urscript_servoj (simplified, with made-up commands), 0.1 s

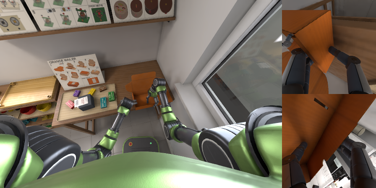R joints -8 11 90 23 -100 154, 444 -125 868, -54 -8 -84, -57 -70 44, 68, tips 0 -66 146, 12 19 146, -12 20 147. L joints -25 -9 108 -23 -85 -53, 478 56 852, 45 -42 -79, 4 89 -45, 5, tips 0 6 143, 12 -17 144, -12 -14 147. Torso joints 676. Base. Head -2 60. Camera 96 -3 1665, 50 -2 -87, -3 -100 0
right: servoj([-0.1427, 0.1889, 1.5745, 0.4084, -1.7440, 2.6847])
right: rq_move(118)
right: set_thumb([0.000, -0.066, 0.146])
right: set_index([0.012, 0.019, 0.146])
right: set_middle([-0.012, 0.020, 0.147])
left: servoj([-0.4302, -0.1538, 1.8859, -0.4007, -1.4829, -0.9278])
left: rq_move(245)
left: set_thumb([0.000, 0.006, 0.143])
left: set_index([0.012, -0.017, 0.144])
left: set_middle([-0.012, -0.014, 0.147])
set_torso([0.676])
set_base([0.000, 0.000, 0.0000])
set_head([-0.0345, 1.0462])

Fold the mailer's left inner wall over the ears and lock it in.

right: servoj([-0.1577, 0.2048, 1.5212, 0.3735, -1.7441, 2.6922])
right: rq_move(100)
right: set_thumb([0.000, -0.076, 0.142])
right: set_index([0.012, 0.015, 0.145])
left: servoj([-0.5092, -0.1010, 1.8399, -0.5164, -1.6085, -0.8528])
left: rq_move(255)
left: set_thumb([0.000, -0.013, 0.133])
left: set_index([0.012, -0.009, 0.141])
left: set_middle([-0.012, 0.013, 0.134])
set_torso([0.675])
set_base([0.000, 0.000, -0.0003])
set_head([-0.0375, 1.0435])
